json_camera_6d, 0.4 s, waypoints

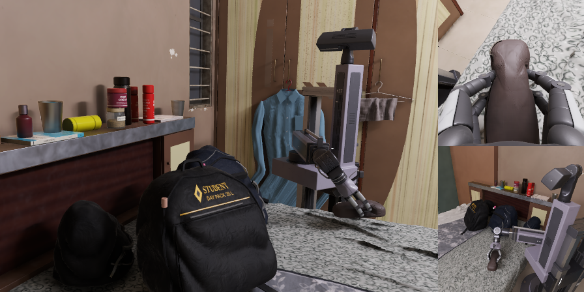R 578 253 1423, 62 77 16, 2 18 -98, 43, tips 18 -30 146, 18 30 146, -18 29 146, -18 -32 146. Camera 583, 2 -98 -18
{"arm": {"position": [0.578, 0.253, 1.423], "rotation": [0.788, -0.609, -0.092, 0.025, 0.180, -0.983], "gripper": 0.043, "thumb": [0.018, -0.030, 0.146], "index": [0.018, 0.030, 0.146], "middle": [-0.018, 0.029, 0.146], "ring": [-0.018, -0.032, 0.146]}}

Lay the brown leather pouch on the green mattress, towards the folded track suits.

{"arm": {"position": [0.577, 0.294, 1.430], "rotation": [0.775, -0.625, -0.096, 0.024, 0.180, -0.983], "gripper": 0.029, "thumb": [0.018, -0.022, 0.145], "index": [0.018, 0.020, 0.144], "middle": [-0.018, 0.021, 0.144], "ring": [-0.018, -0.025, 0.145]}}
